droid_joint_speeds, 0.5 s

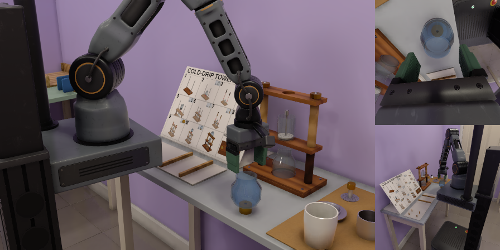R joints 40 32 122 0 26 51, 350 -243 145, 0 0 -100, -100 1 0, 76. Torso joints 548. Base. Camera -277 -985 588, 49 81 -33, 85 -52 -2

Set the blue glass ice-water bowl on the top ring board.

[0.00, 0.06, -0.02, 0.02, -0.04, -0.01, 0.19, 0.000, 0.000, 0.000, 0.000]
